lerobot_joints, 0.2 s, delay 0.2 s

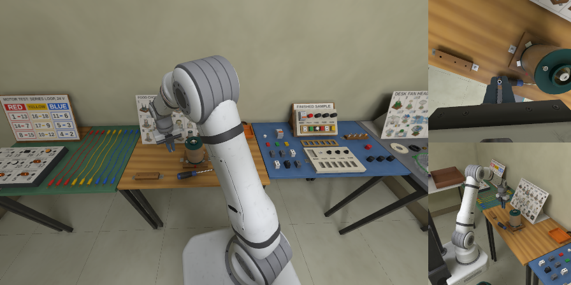R joints -25 28 101 0 51 8, 541 230 160, 0 0 -100, 29 -96 0, 8. Torso joints 477. Base. Camera 3 133 710, 69 -15 -71, -21 -98 0
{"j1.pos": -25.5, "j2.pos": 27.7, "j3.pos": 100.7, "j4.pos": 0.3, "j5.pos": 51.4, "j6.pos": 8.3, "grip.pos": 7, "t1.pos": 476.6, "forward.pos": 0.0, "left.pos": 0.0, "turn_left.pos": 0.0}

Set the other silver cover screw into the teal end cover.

{"j1.pos": -17.3, "j2.pos": 23.7, "j3.pos": 101.3, "j4.pos": 0.0, "j5.pos": 55.3, "j6.pos": -31.9, "grip.pos": 0, "t1.pos": 476.6, "forward.pos": 0.0, "left.pos": 0.0, "turn_left.pos": 0.0}
